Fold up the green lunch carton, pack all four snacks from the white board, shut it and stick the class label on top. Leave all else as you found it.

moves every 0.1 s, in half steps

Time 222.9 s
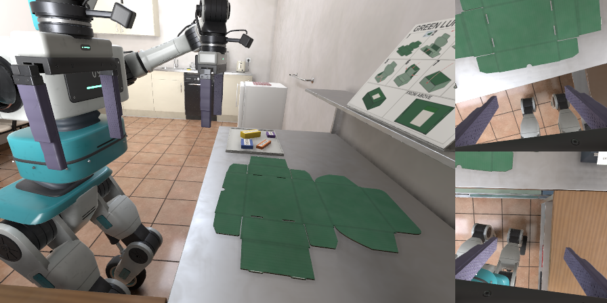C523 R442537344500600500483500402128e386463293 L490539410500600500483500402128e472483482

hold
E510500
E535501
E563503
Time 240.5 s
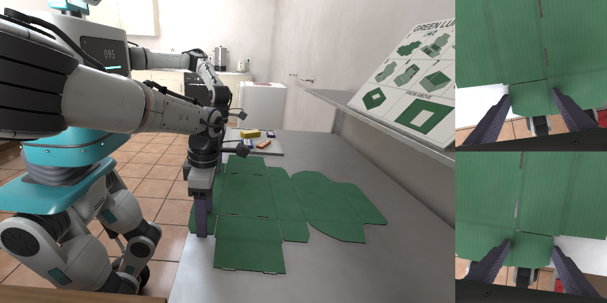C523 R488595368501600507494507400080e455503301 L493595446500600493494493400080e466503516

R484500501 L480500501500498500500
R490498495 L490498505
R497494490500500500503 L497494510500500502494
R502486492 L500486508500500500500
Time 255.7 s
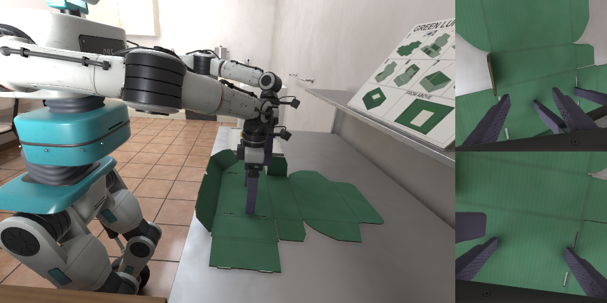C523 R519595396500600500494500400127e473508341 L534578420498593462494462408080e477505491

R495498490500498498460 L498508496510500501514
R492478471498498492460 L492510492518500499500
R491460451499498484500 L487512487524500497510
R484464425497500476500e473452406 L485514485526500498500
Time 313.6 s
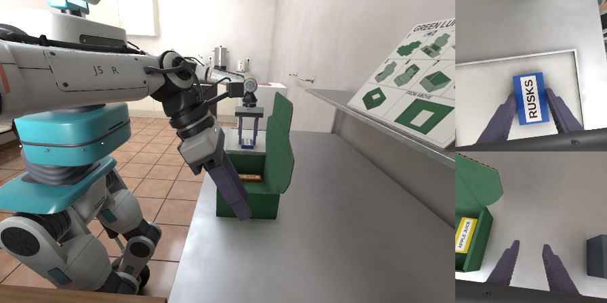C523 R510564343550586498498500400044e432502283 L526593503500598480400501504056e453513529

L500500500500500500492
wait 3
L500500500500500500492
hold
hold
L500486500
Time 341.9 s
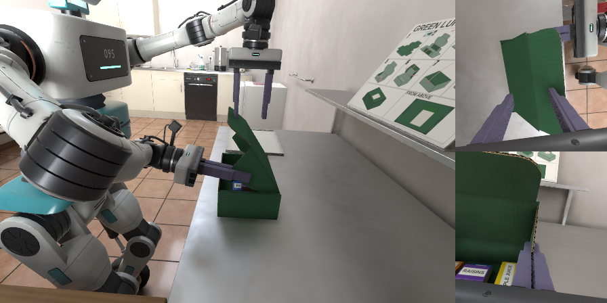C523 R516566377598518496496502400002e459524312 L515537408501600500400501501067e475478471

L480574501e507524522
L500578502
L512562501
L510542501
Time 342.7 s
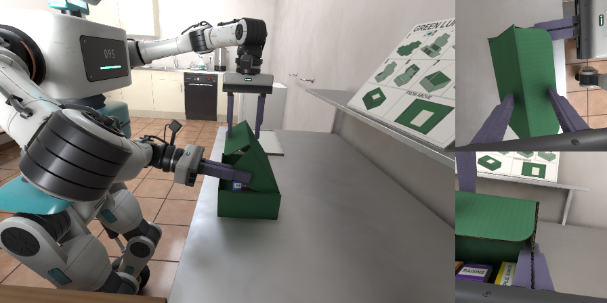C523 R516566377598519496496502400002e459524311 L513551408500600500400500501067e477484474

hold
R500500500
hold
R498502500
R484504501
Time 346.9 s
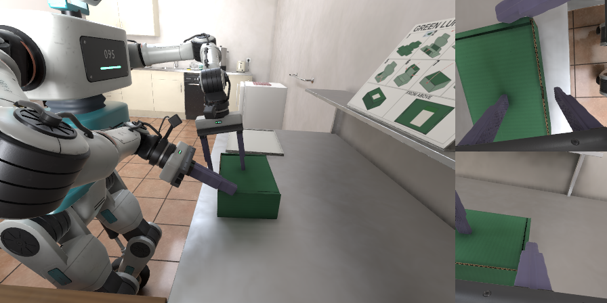C523 R507573373588547499498500400000e452522302 L502579408519598500402519501088e478492480

hold
hold
hold
R500490498 L498498500
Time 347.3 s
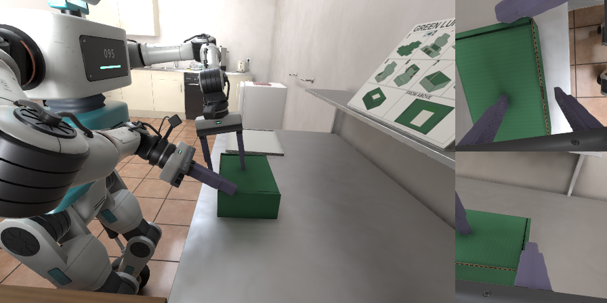C523 R507573373588547499498500400000e452522302 L502579408519598500402519501089e478492480

R502476496 L500484500500500504483
R511458487496496500500 L506464504500500504500
R519452477488492499500 L514450509500500504465
R530464462482486501500e470446460 L527454516498500506500
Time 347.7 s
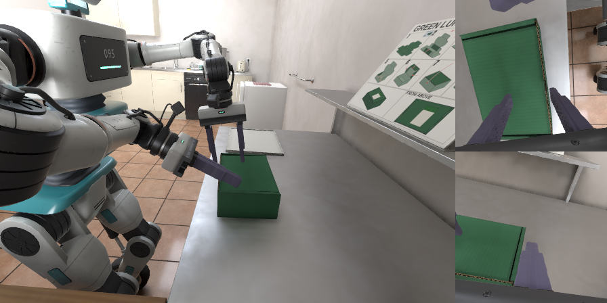C523 R510565369588547500503494400000e450516298 L504571409517599499401517501061e477489482

R539478450476482501500e459446453 L541466524496500508463
R545484443474480500500e451452455 L548478531495500510500
R544488440472480500500 L552486533495500512482
R532490438472480500500 L554490533495500512500
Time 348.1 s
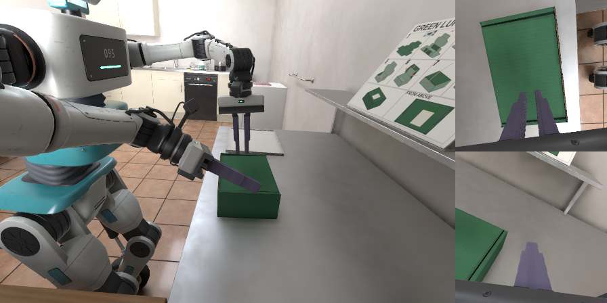C523 R519562356588548503518474405000e440505288 L515566416508600495400508501016e477490486

R518494433472480500500 L556488533495500510496
R500496430472480500500 L552488533496500508500
R486498429472480500500 L544492529496500508500
R478500429472480500500 L533494520498500506500
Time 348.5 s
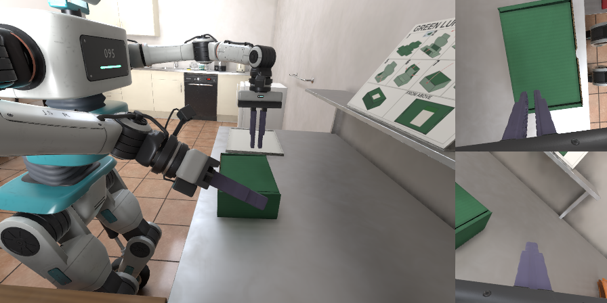C523 R518561341587549506532454417000e423502279 L526564423501600492400501501012e477493487

R472502430472480500500 L519496513498500504500
R466500432472480500500 L510498505
R460500436472480500500 L504500502
R456500437470478500500
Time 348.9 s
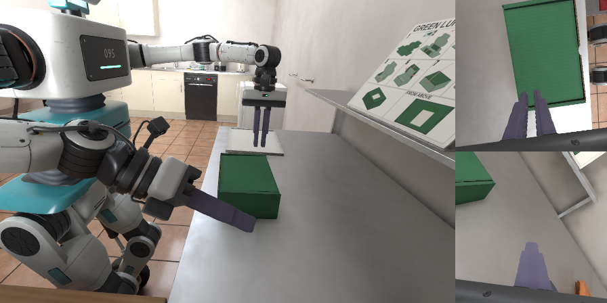C523 R510561326585551509544438435000e400504274 L528563424500600491400500501012e477493486

R456502437470478500514
R455502439472480500500
R453504439472480500527
R454508439470480500500
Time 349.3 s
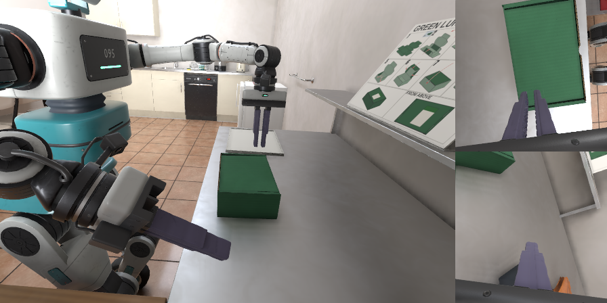C523 R500562312584553511553427457005e379506276 L528563424500600491400500501012e477493486

R453510441470478500540
R453512441470478500500
R453512441472480500506
R465510450478484501500e481444511
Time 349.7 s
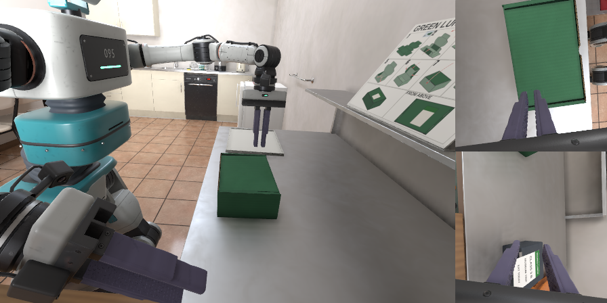C523 R490564299582556512558420482044e368496279 L528563424500600491400500501012e477493486

R476510461484490501500e500452508
R480510465488492501500e514440507 L500500500e500492498
R480510461488492501500e532426506
R485512451490494499500e546430505
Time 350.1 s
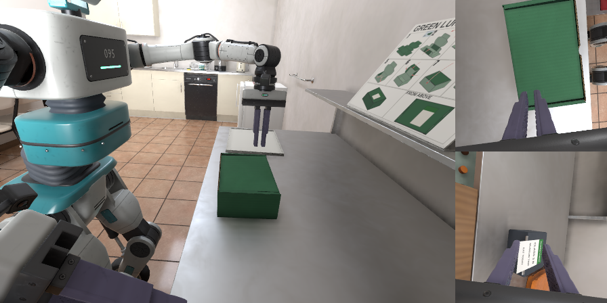C523 R485566291581557512558419493044e371482281 L527563424500600491400500501012e477492486

R487518447494496500500e548448503
R493516451496496502500e538470500
R496512460e526486500
R498510474500500500500e516496499
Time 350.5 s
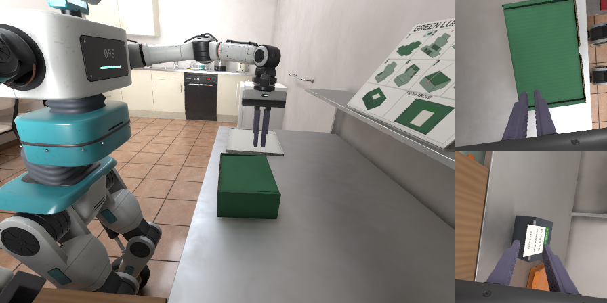C523 R484569281580558512559419497044e380474281 L527563424500600491400500501012e477492486

Re504500498
hold
hold
R502502500
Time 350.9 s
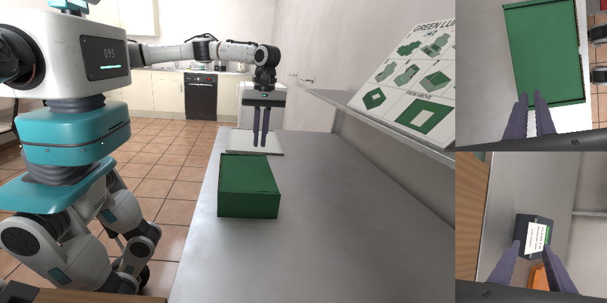C523 R484569280581558512559419496044e380474281 L528563424500600491400500501012e477492486

R508506502
R518512503
R530520504
R538526506
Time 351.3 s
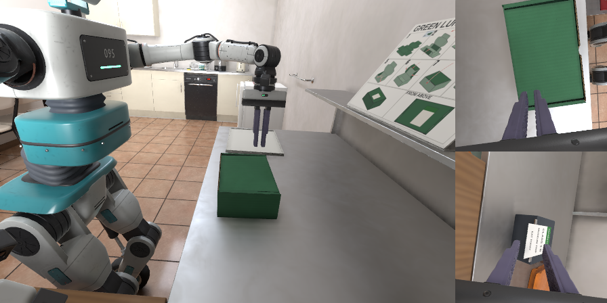C523 R489573281581558512559419496044e382478279 L527563424500600491400500501012e477492486

R536524506
R528520504
R518514503
R512506501500500500460
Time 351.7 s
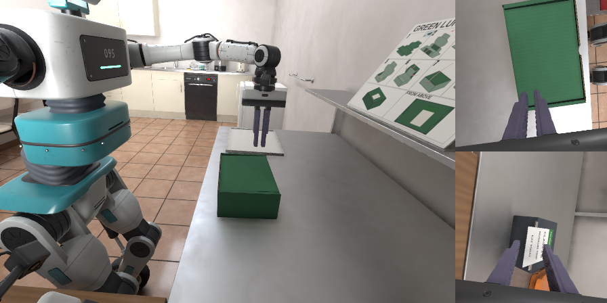C523 R495577282581558513559419496044e385486276 L528563424500600491400500501012e477492486

R506490500500500500460
R502476500500500500460
R500482500500500500460
hold
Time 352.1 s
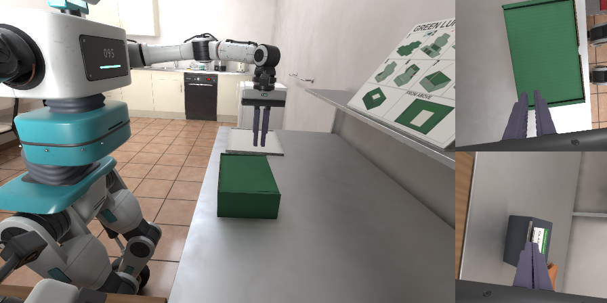C523 R494573282581558513559419496000e385483277 L527563424500600491400500501012e477492486

hold
hold
hold
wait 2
R504494498
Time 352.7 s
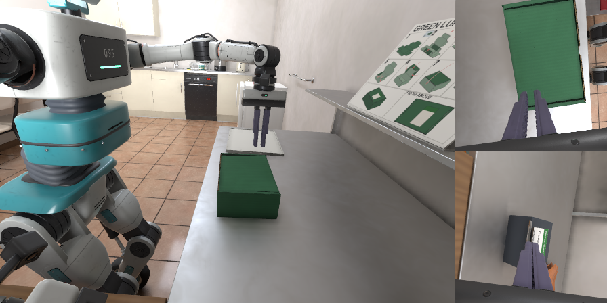C523 R495573282581558513559419497000e385483277 L527563424500600491400500501012e477492486

R504482498
R504462500
R500450502
R494436500
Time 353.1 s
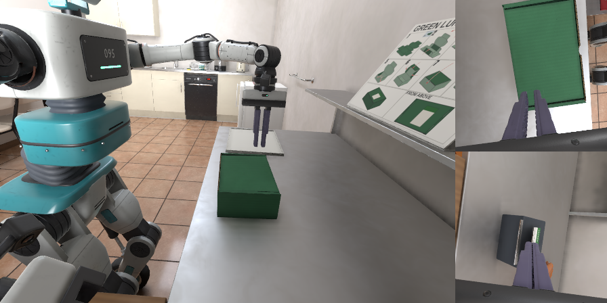C523 R495566282581558512559419496000e385476279 L528563424500600491400500501012e477492486

R490430499
R490440501
R494458502
R498480502
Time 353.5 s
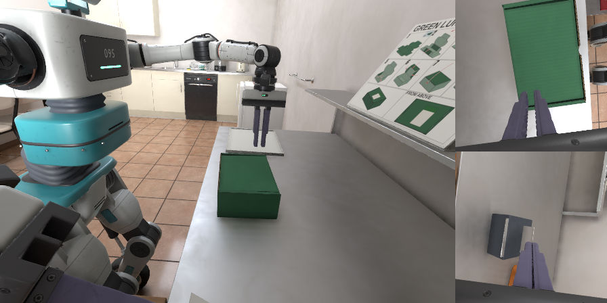C523 R493553282581558512559419496000e385462286 L528563424500600491400500501012e477492486

hold
R500500500
hold
R500500502
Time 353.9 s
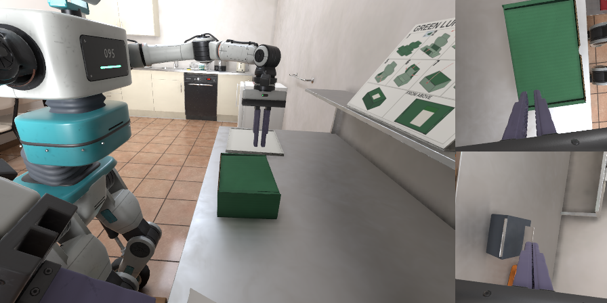C523 R493552282581558513559419496000e385462286 L528563424500600491400500501012e477492486

R503500514
R506502530500498500500
R513502557500496500500
R519504579500496500500
